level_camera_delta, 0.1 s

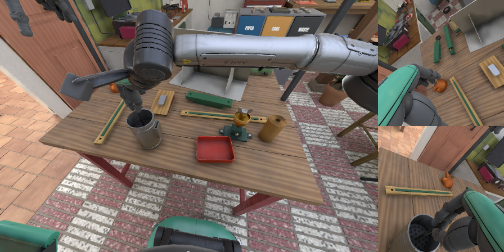R -155 238 273, -13 99 11, -69 -17 71, 1, tips 16 38 124, 24 54 125, 5 55 125, -10 43 56, -22 41 51. L -309 62 359, 0 100 0, -15 0 -99, 96, tips 15 12 123, 21 -106 124, 4 -106 125, -13 -107 122, -28 -104 102. Base. Head 9 40. Camera 426, -2 77 64, 100 3 0

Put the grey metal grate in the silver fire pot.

R493531506493500494499t501512496i498493497m501494498r500500500l500500500 L500500500 B500500500 E500499
